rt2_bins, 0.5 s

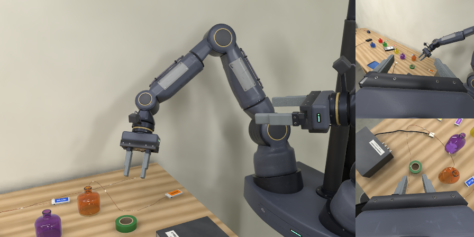R 522 -264 134, 41 44 -80, 75 -66 2, 40. L 383 134 416, 51 -84 -16, -85 -53 4, 110. Base. Camera 941 718 654, -47 -82 -31, -87 50 0

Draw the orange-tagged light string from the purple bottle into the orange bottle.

1 128 128 128 128 128 128 162 128 128 128 128 128 128 0 128 128 128
